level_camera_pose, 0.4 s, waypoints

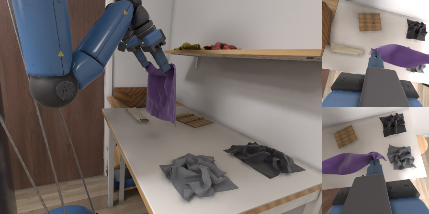R 17 28 655, 55 80 25, 42 0 -91, 3. L -68 28 839, 55 80 26, 42 0 -91, 3. Base. Camera 336, 2 25 97, 100 -8 0
R504507414555580525542500409003 L483507460555580526542500409003 B500500500

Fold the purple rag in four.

R504507414555580525542500409000 L483507460555580526542500409001
